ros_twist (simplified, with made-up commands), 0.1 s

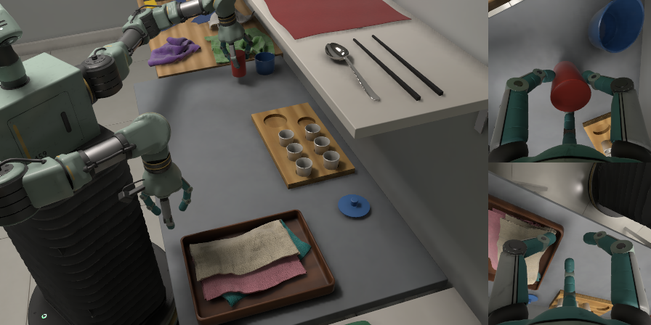R 460 60 114, 0 0 -100, -76 64 0, 50, tips 0 -33 147, 29 16 146, -29 17 146. L 78 748 94, 8 15 -99, 43 89 17, 49, tips 0 31 147, 29 -17 146, -29 -17 146. Base. Camera 1114 -369 899, -52 55 -65, 76 64 -6

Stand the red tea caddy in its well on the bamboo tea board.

right_twist: {linear: {x: 0.000, y: 0.000, z: 0.000}, angular: {x: 0.00, y: 0.00, z: 0.00}}
right_gripper: {position: 0.051}
right_thumb: {thumb_x: 0.000, thumb_y: 0.000, thumb_z: 0.000}
right_index: {index_x: 0.000, index_y: 0.000, index_z: 0.000}
right_middle: {middle_x: 0.000, middle_y: 0.000, middle_z: 0.000}
left_twist: {linear: {x: 0.161, y: -0.037, z: 0.015}, angular: {x: 0.00, y: 0.00, z: -0.21}}
left_gripper: {position: 0.034}
left_thumb: {thumb_x: 0.000, thumb_y: 0.000, thumb_z: 0.000}
left_index: {index_x: 0.000, index_y: 0.000, index_z: 0.000}
left_middle: {middle_x: 0.000, middle_y: 0.000, middle_z: 0.000}
cmd_vel: {linear: {x: 0.000, y: 0.000}, angular: {z: 0.00}}
